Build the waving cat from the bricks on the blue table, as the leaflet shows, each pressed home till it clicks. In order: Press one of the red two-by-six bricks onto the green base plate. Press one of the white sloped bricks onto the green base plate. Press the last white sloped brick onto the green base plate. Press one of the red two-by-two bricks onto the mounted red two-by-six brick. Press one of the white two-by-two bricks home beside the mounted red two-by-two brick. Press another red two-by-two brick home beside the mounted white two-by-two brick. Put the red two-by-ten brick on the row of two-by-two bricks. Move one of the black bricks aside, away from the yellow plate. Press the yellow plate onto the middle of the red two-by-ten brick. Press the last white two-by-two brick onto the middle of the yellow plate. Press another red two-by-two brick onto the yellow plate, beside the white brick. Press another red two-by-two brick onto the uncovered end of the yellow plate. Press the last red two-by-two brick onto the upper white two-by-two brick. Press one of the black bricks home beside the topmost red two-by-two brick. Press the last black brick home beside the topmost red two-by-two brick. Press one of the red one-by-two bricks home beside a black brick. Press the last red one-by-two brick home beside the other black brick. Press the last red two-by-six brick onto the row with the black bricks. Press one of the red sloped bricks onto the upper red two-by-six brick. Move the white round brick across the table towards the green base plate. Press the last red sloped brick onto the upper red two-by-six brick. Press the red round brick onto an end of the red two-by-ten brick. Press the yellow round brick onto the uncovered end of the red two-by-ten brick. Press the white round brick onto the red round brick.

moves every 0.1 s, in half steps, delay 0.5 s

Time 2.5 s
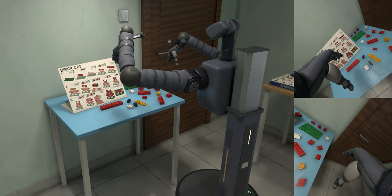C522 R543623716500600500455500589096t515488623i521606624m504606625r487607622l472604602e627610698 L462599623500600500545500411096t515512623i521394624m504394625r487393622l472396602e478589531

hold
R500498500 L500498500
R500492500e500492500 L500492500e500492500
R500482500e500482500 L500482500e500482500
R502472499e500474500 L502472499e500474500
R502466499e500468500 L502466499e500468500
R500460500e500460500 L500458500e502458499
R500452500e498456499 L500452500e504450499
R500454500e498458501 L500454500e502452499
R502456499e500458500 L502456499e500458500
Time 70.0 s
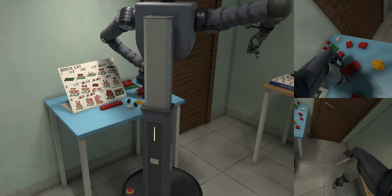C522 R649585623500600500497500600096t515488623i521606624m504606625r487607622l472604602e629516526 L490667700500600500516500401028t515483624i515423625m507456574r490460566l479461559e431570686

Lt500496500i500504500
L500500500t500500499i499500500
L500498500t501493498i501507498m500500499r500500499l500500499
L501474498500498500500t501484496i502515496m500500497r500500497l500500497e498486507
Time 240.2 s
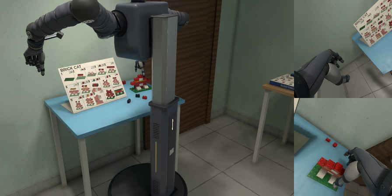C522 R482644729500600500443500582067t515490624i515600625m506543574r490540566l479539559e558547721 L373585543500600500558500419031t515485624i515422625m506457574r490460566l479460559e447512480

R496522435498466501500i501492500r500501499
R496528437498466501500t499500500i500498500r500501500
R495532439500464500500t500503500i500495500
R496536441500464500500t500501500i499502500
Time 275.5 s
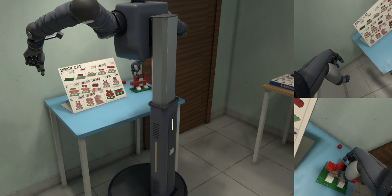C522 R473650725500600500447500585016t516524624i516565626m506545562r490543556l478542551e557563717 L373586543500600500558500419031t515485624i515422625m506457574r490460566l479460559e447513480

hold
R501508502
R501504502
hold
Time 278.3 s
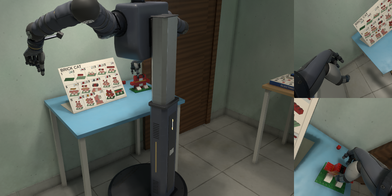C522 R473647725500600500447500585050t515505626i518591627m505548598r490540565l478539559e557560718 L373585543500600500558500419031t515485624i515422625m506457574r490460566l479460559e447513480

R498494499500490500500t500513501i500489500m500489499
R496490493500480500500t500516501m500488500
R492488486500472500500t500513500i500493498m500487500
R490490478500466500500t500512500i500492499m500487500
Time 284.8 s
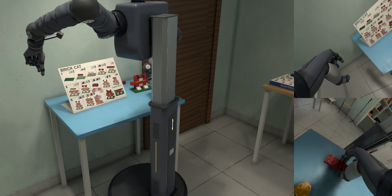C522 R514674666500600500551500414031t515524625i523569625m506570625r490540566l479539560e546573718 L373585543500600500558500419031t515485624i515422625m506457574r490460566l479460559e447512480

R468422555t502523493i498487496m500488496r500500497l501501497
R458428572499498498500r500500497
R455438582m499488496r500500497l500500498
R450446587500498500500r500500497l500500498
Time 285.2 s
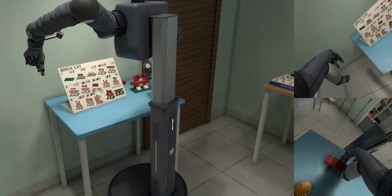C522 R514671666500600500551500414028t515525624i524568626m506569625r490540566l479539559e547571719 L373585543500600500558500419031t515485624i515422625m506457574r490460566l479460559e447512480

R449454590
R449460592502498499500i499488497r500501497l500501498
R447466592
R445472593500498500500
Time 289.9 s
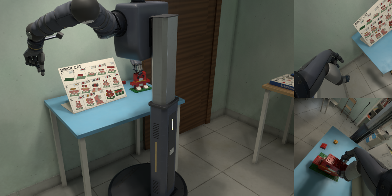C522 R479646727500600500553500415027t515526624i524567625m506567625r490543556l478542551e529567727 L373586543500600500558500419031t515485624i515422625m506457574r490460566l479460559e447512480

R535496519m500502500r500498507l500499504
R530498516r500500504l500499503
R517498510r500500504l501497504
Rt501501500r500500502l501498503
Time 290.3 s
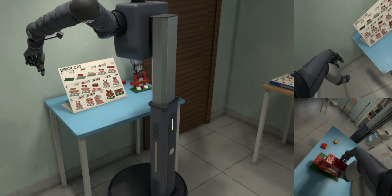C522 R479647728500600500553500415034t514522624i524571625m506571625r490543556l478542551e530567727 L373585543500600500558500419031t515485624i515422625m506457574r490460566l479460559e447512480

Rr500500502l501500504
Rr500500502l500500502
Rt500504500i500496500m500496500r500499502l500500502
Rt500505500
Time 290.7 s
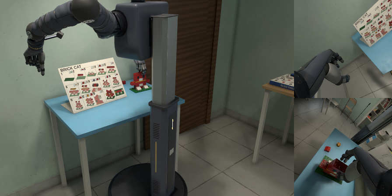C522 R486646731500600500553500415041t514519624i524574625m506574625r490541562l478540555e534564727 L373585543500600500558500419031t515485624i515422625m506457574r490460566l479460559e447512480

Ri500496500m500496500
Rt500499500i500496500m500496500
Ri500496500m500496500
Ri500496500m500496500
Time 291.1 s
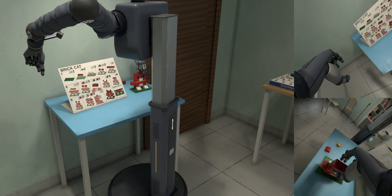C522 R486646731500600500553500415040t515519624i524574625m506574625r490541565l479539559e534563727 L373585543500600500558500419031t515485624i515422625m506457574r490460566l479460559e447512480

Ri500496500m500495500
Ri500495500m500495500
Ri500495500m500501500
Rt500502500i499500500m500499500
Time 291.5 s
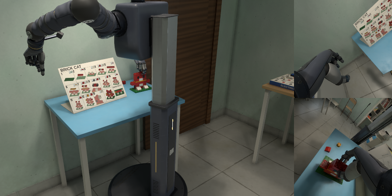C522 R486646731500600500553500415032t515522624i524569625m506569625r490540566l479539560e534563727 L373585543500600500558500419031t515485624i515422625m506457574r490460566l479460559e447512480

Rt501517497i499495498m500493497r500500498l500501498
Rt503531491i498488495m500486494r500500497l501500497
R500502500t504539485i498482493m499482491l501501497
R500506500t504537486m499482492r500500497l501501497
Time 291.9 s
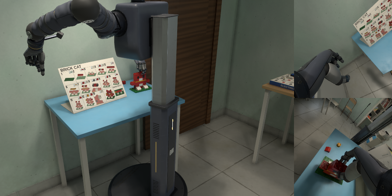C522 R486646731500600500553500415030t515520624i524564625m506565626r490540566l479539560e534563727 L373585543500600500558500419031t515485624i515422625m506457574r490460566l479460559e447512480

R500512500t504537486i497481494m499481492r500500497
R500518500i497481493l500500498
R500526500r500500497l500500498
R500532500
R500534500t503538485i497482493m497482492r500501497l500501498
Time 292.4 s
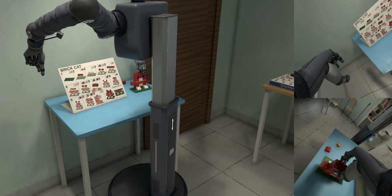C522 R486646731500600500553500415026t515523624i524564625m507564625r490540564l479539557e534564727 L373585543500600500558500419031t515485624i515422625m506457574r490460566l479460559e447512480

hold
hold
Rr500501498l500501498
hold
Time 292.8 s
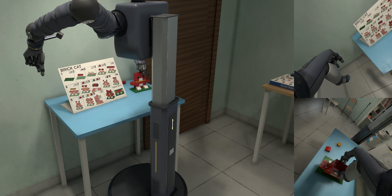C522 R486647731500600501553501415025t516523624i524563625m508564625r490540560l479540555e534564727 L373586543500600500558500419031t515485624i515422625m506457574r490460566l479460559e447512480

hold
R498520501t503530491i497487496m500487496
R498508501t501511498i499496499m500495499
R498506501t500499500i500501500m500501500r500500501l500500501
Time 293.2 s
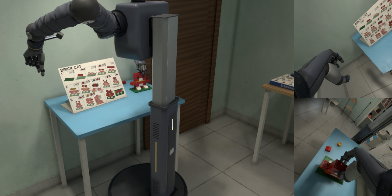C522 R486647731500600501553501415025t515522624i524562624m506563623r490541557l478541552e534564727 L373586543500600500558500419031t515485624i515422625m506457574r490460566l479460559e447512480

R498504501t500498500i501502500m499502500
Rt500497500i501503500m499502500
R496502499t500496500i500503500m500503500
R485498492t500496500i500508500m501508500r500500503l501498503
R472496483t500499500m501507501r500499504l500499503
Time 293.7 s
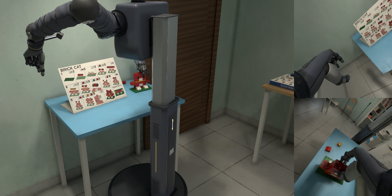C522 R486647731500600501553501415026t515522624i524563625m506563624r490542556l478542551e534564727 L373586543500600500558500419031t515485624i515422625m506457574r490460566l479460559e447512480

R468496482t500501500i499506501l501498505 L500500500
R473496485t500502500m500502501r500498504
R485498490t500502500l501499504
Rm500501500r500499503l500500502
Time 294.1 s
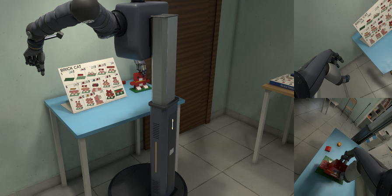C522 R485647731500600500553500415033t515519624i525566625m505566624r490542557l478542552e534565727 L373585543500600500559500419031t515485624i515422625m506457574r490460566l479460559e447512480

R500500500l500500502
hold
Rt500504500i500494500m500496500r499501502
Rt500505500m500495500
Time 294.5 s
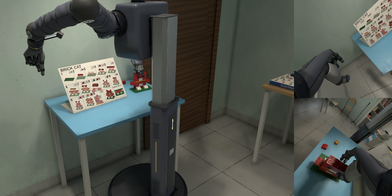C522 R479646728500600500553500415041t515518624i524574626m506573625r491540562l479539557e530566727 L373585543500600500559500419031t515485624i515422625m506457574r490460566l479460559e447512480

Rt500505500i500493499m500495500
Rt500504500i500493500m500495500
Rt500499500i500494500m500495500
Ri500500499m500495500
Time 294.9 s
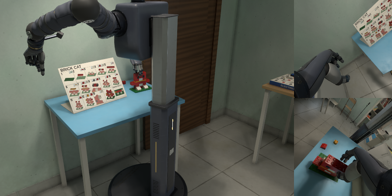C522 R479646727500600500553500415040t515519624i524574626m506574625r491539565l479539559e530567727 L373585543500600500558500419031t515485624i515422625m506457574r490460566l479460559e447512480

Rt501515497i499494498m500495498r500500499l500500499
Rt503531491i498488496m500491496r500500497l500500497
R500502500t504541484i498482494m499485493l501500497
R500506500t504537484m499484492r500500497
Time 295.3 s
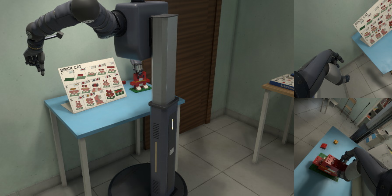C522 R479646727500600500553500415030t515523625i524567626m506569625r490540566l479539560e530567727 L373585543500600500558500419031t515485624i515422625m506457574r490460566l479460559e447512480

R499510498t504538484i497480493m499482492r500500497l501501497
R501516498t504537485
R500524500r500500497
R500530500r500501497l500500498
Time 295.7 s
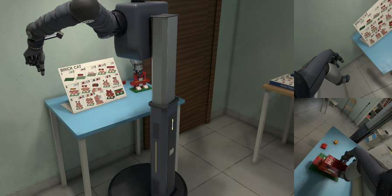C522 R479646728500600500553500415027t515524624i524566625m506566625r490540565l478539559e530567727 L373585543500600500558500419031t515485624i515422625m506457574r490460566l479460559e447512480

R500534500
R500534500r500501497l500500498
hold
hold
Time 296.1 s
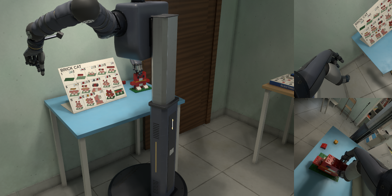C522 R479647728500600500553500415025t515525624i523565625m506566625r490540561l479540555e530567727 L373585543500600500558500419031t515485624i515422625m506457574r490460566l479460559e447512480

R500518500t502520494i499490497m500491497
R500508500t501500500i500499500m500499500r500500501l500500501
R500504500t500499500i500502500m500501500
R499502502t500498500i500503500m500503500
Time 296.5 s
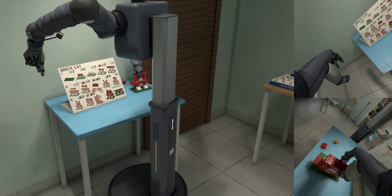C522 R479647727500600501553501415025t515525624i523565625m506565624r490541558l479540553e529568727 L373586542500600500558500419031t515485624i515422625m506457574r490460566l479460559e447512480

R498500501t500498500i500504500m500504500
R500496500t500493499i500508500m500508500r500500502l500500501
R501486502t500492500i500511500m500511501r500499504l500500502
R501476504t500494500m500508501r500499504
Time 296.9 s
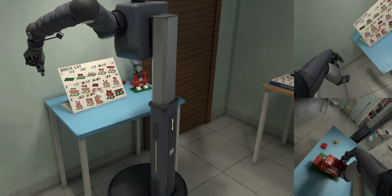C522 R479647727500600500553500415028t515523624i523565625m506566624r490541558l478540552e530567727 L373586543500600500558500419031t515485624i515422625m506457574r490460566l479460559e447513480

R501482502500498500500r500500504l500500502
Rr500501503
Rr500500502l500500502
Rt500501500r500500502
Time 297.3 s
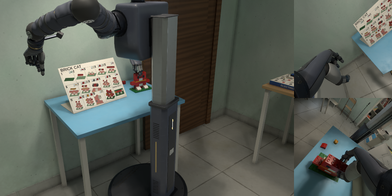C522 R479647727500600500553500415035t515520624i523570625m506571624r490541559l478540553e530567727 L373585543500600500559500419031t515485624i515422625m506457574r490460566l479460559e447512480

hold
Rt500498501i499504501m500496499l501500501
Rt500489502i497513502m499480488
Rt501480500i495521500m499468469
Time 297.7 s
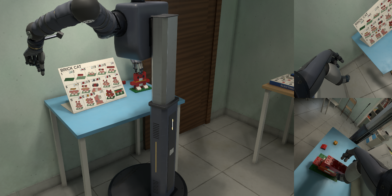C522 R479644728500600500554500416050t515514624i523579625m506578625r490540564l478540556e530566727 L373585543500600500559500419031t515485624i515422625m506457574r490460566l479460559e447512480

Rt500478498i494520498m500471460l500499501
Rt501484497i495514497m501485467r500500501
Rt500491498m501498482l500500501
Rm501500491l500500501
Rm500500495
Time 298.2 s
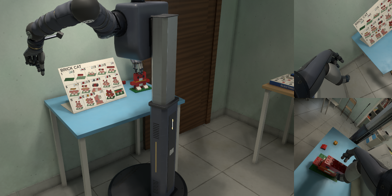C522 R479644728500600500554500416052t515511625i522584626m506571622r490540565l479540557e530566727 L373585543500600500558500419031t515485624i515422625m506457574r490460566l479460559e447512480

R502496501t500509501i499496501
R519480507500498500500t500517502i499488502
R540468509500494500500
R565476494500492500500t500512500i500487500
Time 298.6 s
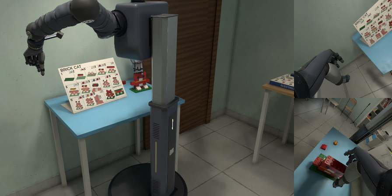C522 R479644728500600500554500416070t515489623i516606624m506543580r490540566l478539558e531566727 L373585543500600500558500419031t515485624i515422625m506457574r490460566l479460559e447512480

R585494476500492500500t500511500i500489500
R590514466500490500500t500510500i500489500
R585534463498490501500t500505500i500495500
R574554468498490501500t500503500i500496500
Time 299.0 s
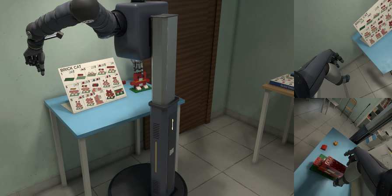C522 R480642728500600500554500416061t515496624i515601625m506544575r490540566l478539559e532564727 L373585543500600500558500419031t515485624i515422625m506457574r490460566l479460559e447512480

R564568476500490500500t500499500i500499500
R552578485500490500500t500508499i501491499m500500498r500500498l501500499
R540582493500492500500t500501500i500497500m500500499r500500499l501500501e487526499
R525570499500494500500t501508499i501491499l501500500e483534499
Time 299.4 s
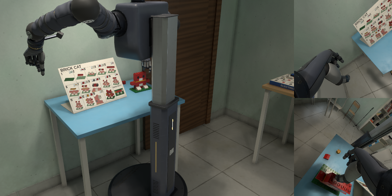C522 R497640725500600501560500420038t515511625i515585626m506543575r490540566l478539559e545555726 L373585543500600500558500419031t515485624i515422625m506457574r490460566l479460559e447512480

R509552504t500498500i500502500m500500501r500500501l500500501e485532498
R504528501
R501508502
Rt500498500
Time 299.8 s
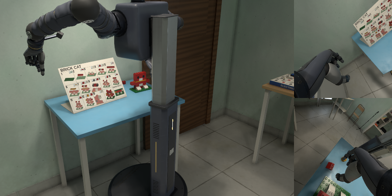C522 R511654719500600500566500425033t515514625i515580625m506544574r490540566l479539559e549555724 L373585543500600500558500419031t515485624i515422625m506457574r490460566l479460559e447512480

hold
R500502500t500504500i500496500
R500512500t500505500
R502522499t500505500i500495500
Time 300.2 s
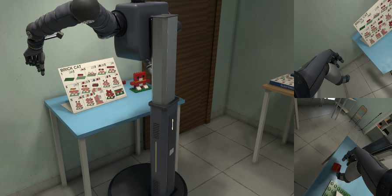C522 R515666719500600500568500426028t515517624i515577625m506543574r490540566l479539560e546561724 L373585543500600500558500419031t515485624i515422625m506457574r490460566l479460559e447513480

R502528501t500504500i500496500
R501526502t500504500i500496500
R500520500i500496500
R500514500500498500500t500504500i500496500
